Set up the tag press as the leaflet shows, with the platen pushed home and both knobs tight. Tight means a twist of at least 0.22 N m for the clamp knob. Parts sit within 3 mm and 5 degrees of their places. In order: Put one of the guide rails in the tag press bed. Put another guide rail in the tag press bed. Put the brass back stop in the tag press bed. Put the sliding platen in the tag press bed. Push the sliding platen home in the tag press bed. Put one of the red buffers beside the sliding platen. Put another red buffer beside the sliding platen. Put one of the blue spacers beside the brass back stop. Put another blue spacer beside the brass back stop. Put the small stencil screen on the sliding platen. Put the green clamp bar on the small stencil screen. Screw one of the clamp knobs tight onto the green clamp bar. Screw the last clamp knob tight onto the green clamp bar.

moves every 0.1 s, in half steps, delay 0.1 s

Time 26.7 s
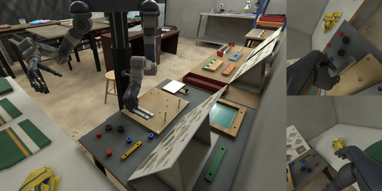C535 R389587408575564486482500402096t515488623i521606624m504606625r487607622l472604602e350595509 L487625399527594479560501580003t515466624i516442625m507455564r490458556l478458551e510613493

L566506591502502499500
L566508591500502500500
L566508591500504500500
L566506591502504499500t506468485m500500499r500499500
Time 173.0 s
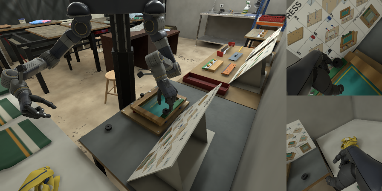C535 R396607376582557507508500400025t515519624i515574625m507544574r490540566l478539560e350588476 L523621397500600500443500582040t515491624i513416625m506457574r490460566l479461559e545609477

L474498485i500496500
L473496495i501500500e501490476
L475498506i502502500
L477500517i502505501
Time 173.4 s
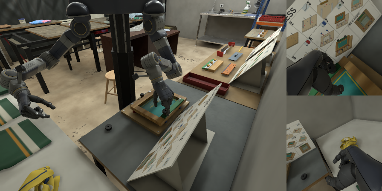C535 R395607376582557506508500400025t515519624i515574625m507544574r490540566l478539560e350588476 L517621393500600500443500582045t515492624i512407625m506457574r490460566l479461559e545607471

L483500525i502507501
L491500531i501511501
L502500534i500514501
L517500534i498516500
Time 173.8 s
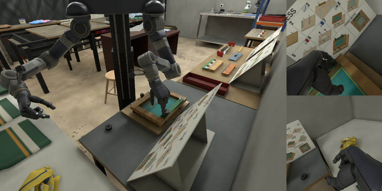C535 R395608376582557506508500400025t515519624i515574625m507544574r490540566l478539560e350588476 L513621397500600499444501583046t515492624i519405625m506457574r490460566l479461559e544608472

L533500526i497514500
L542500514
L537502498i496498500
L531504485i496493500
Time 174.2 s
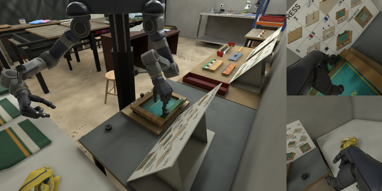C535 R395607377582557506508500400025t515519624i515574625m507544574r490540566l478539560e350588476 L519620402500600499444500583035t515492624i517427625m506457574r490460566l479461559e543610478

L523504476i497489500
L514502470i498485501e517486475
L498502466i499482501
L483502466i499481500
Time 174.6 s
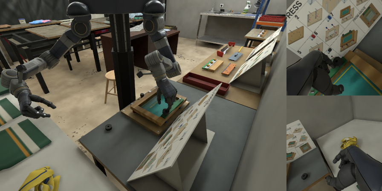C535 R395607377582557506508500400025t515519624i515574625m507544574r490540566l478539560e350588476 L523621398500600500442500581037t515491624i513422625m506457574r490460566l479461559e546609477

L472500478i501491499
L470496493i502497500
L475496509i502504500
L478498518i501507501
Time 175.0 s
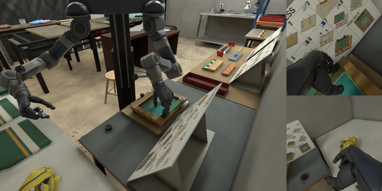C535 R394607376582557506508500400025t515519624i515574625m507544574r490540566l478539560e350589476 L517621393500600500443500582045t515492624i514407625m506457574r490460566l479461559e546607470

L484500524i501508501
L493502530i500510501
L507502533i499512500
L518502533i498513500
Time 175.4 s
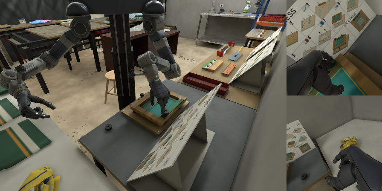C535 R395608376582557506508500400025t515519624i515574625m507544574r490540566l478539560e350589476 L513621397500600499444501583044t515492624i518409626m506457574r490460566l479461559e544608472

L532500525i497510500e506504525
L539500513i497502500
L538502497i496497500
L531502485i496492500
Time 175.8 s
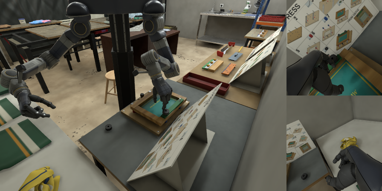C535 R395607377582557506508500400025t515519624i515574625m507544574r490540566l478539560e350589476 L518621402500600499444500583035t515492624i516426625m506457574r490460566l479461559e544610478

L523502476i497488500
L511502469i498485500
L498502466i499483500
L483502468i500485499
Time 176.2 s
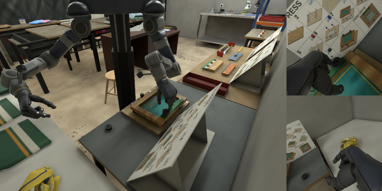C535 R395607376582557506508500400025t515519624i515574625m507544574r490540566l478539560e350588476 L523621398500600500442500582039t515491624i513418625m506457574r490460566l479461559e546609477

L474500481
L472496494i502499500
L474496507i502505501
L477500517i501507501
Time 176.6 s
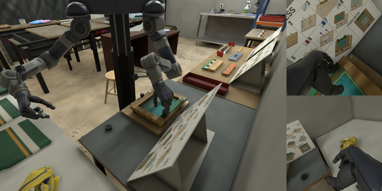C535 R395607376582557506508500400025t515519624i515574625m507544574r490540566l478539560e350588476 L517621393500600500443500582044t515492624i514408624m506457574r490460566l479461559e545607471

L484502524i501508501e497504507
L493502530i500511501
L507500533i499512501
L518500533i498512501
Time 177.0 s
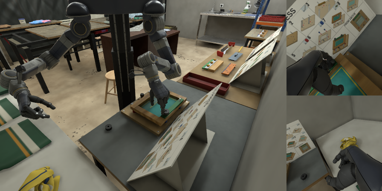C535 R395608376582557506508500400025t515519624i515574625m507544574r490540566l478539560e350589476 L513621397500600499444501583043t515492624i518411625m506457574r490460566l479461559e544608472

L532502525i497508500
L538502512i497501499
L537502498i497497499
L532502487i497492500
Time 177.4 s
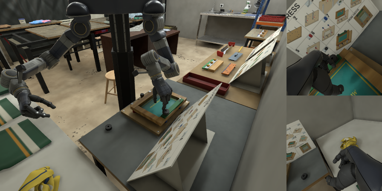C535 R395607377582557506508500400025t515519624i515574625m507544574r490540566l478539560e350589476 L518621402500600499444500583035t515492624i516426625m506457574r490460566l479461559e544610478

L523502476i497488500
L513502468i498484501
L499502465i499482500
L487500464i500484500
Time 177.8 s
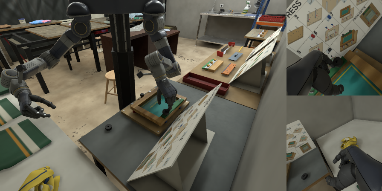C535 R395607377582557506508500400025t515519624i515574625m507544574r490540566l478539560e350589476 L523621398500600500442500582039t515491624i513418625m506457574r490460566l479461559e545609477

L497498464i502493499e513482468
L515494467i502500500e518482477
L517496482i501505500
Li501506501
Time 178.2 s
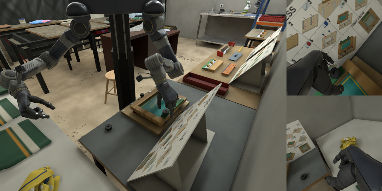C535 R394607376582557506508500400025t515519624i515574625m507544574r490540566l478539560e350588476 L523621389500600500443500582044t515492624i514409625m506457574r490460566l479461559e548605470

hold
hold
Li500501500
L501498502
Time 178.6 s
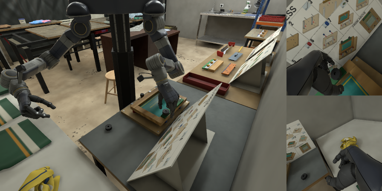C535 R395607376582557506508500400025t515519624i515574625m507544574r490540566l478539560e350588476 L524621390500600500443500582041t515492624i515414626m506457574r490460566l479461559e548605470

L496500512
L485500528
L476502529
L474500514
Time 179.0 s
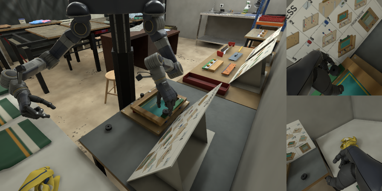C535 R395607376582557506508500400025t515519624i515574625m507544574r490540566l478539560e350588476 L521621393500600500443500582041t515492624i515415625m506457574r490460566l479461559e547606472

L471500506
L472500508i501506500
L477500519i501508500
L482500528i501510501
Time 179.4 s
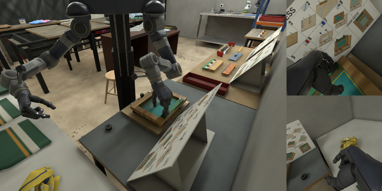C535 R395607376582557506508500400025t515519624i515574625m507544574r490540566l478539560e350588476 L516621394500600499443501582044t515492624i515408625m506457574r490460566l479461559e545607471

L495500534i499512501
L510500534i498513500e500508523
L522502528i498509500e503506524
L531502519i497502499e503504524
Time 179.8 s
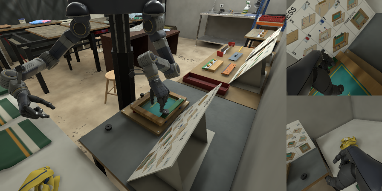C535 R394607376582557506508500400025t515519624i515574625m507544574r490540566l478539560e350589477 L514621400500600499444501583038t515492624i517421625m506457574r490460566l479461559e544609474

L533502508i497497500
L534502498i497494500
L529502486i498490500
L523502476i498487500
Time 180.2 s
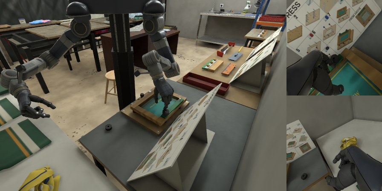C535 R395607376582557506508500400025t515519624i515574625m507544574r490540566l478539560e350588476 L520621401500600500443500582034t515492624i515427625m506457574r490460566l479461559e544610479

L513502468i499484500
L499502465i500482500
L484500470i501486500
L474498481i502493500
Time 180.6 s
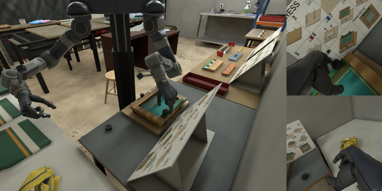C535 R395607376582557506508500400025t515519624i515574625m507544574r490540566l478539560e350588476 L522622395500600500443500582043t515491624i513411625m506457574r490460566l479461559e546608476

L472496494i502500500
L475498506i501506500
L478498502i500507501
L478496490i500509501
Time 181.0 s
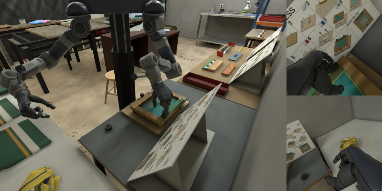C535 R395607376582557506508500400025t515519624i515574625m507544574r490540566l478539560e350588476 L516621394500600500443500582045t515492624i515407624m506457574r490460566l479461559e545607471

L493496481i500508501
L521498480i500502500e514488489
L541498486
L552500496
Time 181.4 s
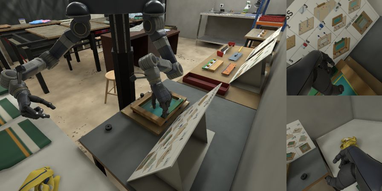C535 R395607376582557506508500400025t515519624i515574625m507544574r490540566l478539560e350588476 L517621390500600500443500582040t515492624i515416626m506457574r490460566l479461559e546605467

L543500504i500499500
L520500506
L504498502
hold
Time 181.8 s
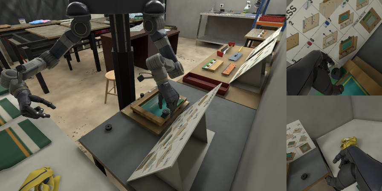C535 R395607376582557506508500400025t515519624i515574625m507544574r490540566l478539560e350588476 L524621390500600500443500582041t515492624i515415626m506457574r490460566l479461559e548605471

hold
hold
Lt500496500i500503500
L502498503i500504500
Lt500496500i500504500
